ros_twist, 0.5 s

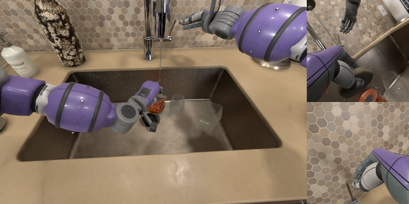R 798 -127 423, 55 76 -35, 81 -58 0, 3, tips 15 38 125, 21 57 125, 4 56 125, -12 53 122. L 572 -19 213, 56 -27 -78, -71 34 -62, 6, tips 15 -36 125, 22 -58 126, 4 -57 126, -13 -51 122. Base. Head 0 48. Camera 177 0 613, 67 0 -74, 0 -100 0

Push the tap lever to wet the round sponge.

right_twist: {linear: {x: 0.017, y: 0.030, z: -0.006}, angular: {x: 0.00, y: 0.00, z: 0.00}}
right_gripper: {position: 0.000}
right_thumb: {thumb_x: 0.008, thumb_y: 0.066, thumb_z: -0.031}
right_index: {index_x: -0.004, index_y: -0.038, index_z: -0.016}
right_middle: {middle_x: 0.002, middle_y: -0.022, middle_z: -0.008}
right_ring: {ring_x: 0.000, ring_y: 0.000, ring_z: 0.000}
left_twist: {linear: {x: 0.000, y: 0.000, z: 0.000}, angular: {x: 0.00, y: 0.00, z: 0.00}}
left_gripper: {position: 0.000}
left_thumb: {thumb_x: 0.000, thumb_y: 0.000, thumb_z: 0.000}
left_index: {index_x: 0.000, index_y: 0.000, index_z: 0.000}
left_middle: {middle_x: 0.000, middle_y: 0.000, middle_z: 0.000}
left_ring: {ring_x: 0.000, ring_y: 0.000, ring_z: 0.000}
cmd_vel: {linear: {x: 0.000, y: 0.000}, angular: {z: 0.000}}
head: {pan: 0.00, tilt: 0.00}
